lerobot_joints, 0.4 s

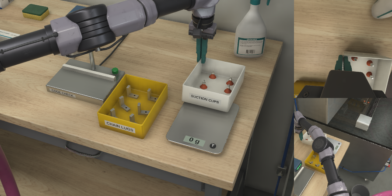R joints -81 -81 -121 34 -89 98 -56, 278 -903 60, 0 0 -100, -71 -71 0, 4. Camera -777 -338 946, 71 -24 -66, -36 -93 -5
{"j1.pos": -80.7, "j2.pos": -80.6, "j3.pos": -121.3, "j4.pos": 33.5, "j5.pos": -88.6, "j6.pos": 98.0, "j7.pos": -55.8, "grip.pos": 4}

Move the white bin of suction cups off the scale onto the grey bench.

{"j1.pos": -80.4, "j2.pos": -80.6, "j3.pos": -121.2, "j4.pos": 34.4, "j5.pos": -88.6, "j6.pos": 97.4, "j7.pos": -55.0, "grip.pos": 38}
